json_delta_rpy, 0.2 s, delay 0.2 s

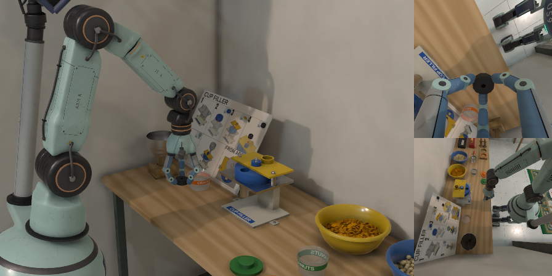R 321 25 908, -1 0 -100, -56 83 0, 34, tips 0 -24 146, 22 13 146, -21 13 146. Base. Camera -334 -1313 1584, 46 82 -34, 87 -49 -1

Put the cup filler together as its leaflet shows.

{"arm": {"grip": 0.13}, "base": {"forward": 24.3, "left": 1.0, "turn_left": 1.0}}
